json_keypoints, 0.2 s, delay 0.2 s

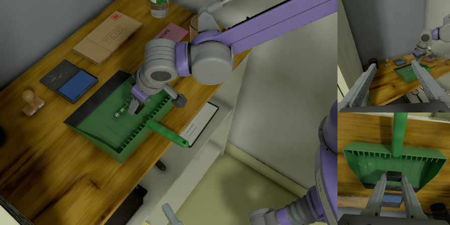R 465 -319 872, 25 -25 -94, 71 71 0, 31. L 480 64 1077, 35 -93 -7, -94 -35 -1, 80. Camera 468 253 1657, -9 -56 -82, -99 15 0
{"right": {"points": [435.4, -288.6, 984.5, 447.3, -336.6, 872.2, 483.2, -300.8, 872.2]}, "left": {"points": [437.6, 175.7, 1085.8, 433.3, 46.1, 1077.2, 526.8, 81.5, 1077.7]}}

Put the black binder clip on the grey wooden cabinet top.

{"right": {"points": [431.6, -291.8, 985.6, 454.2, -329.3, 873.4, 468.5, -315.3, 873.4]}, "left": {"points": [437.7, 175.7, 1085.8, 433.5, 46.0, 1077.1, 527.0, 81.5, 1077.7]}}
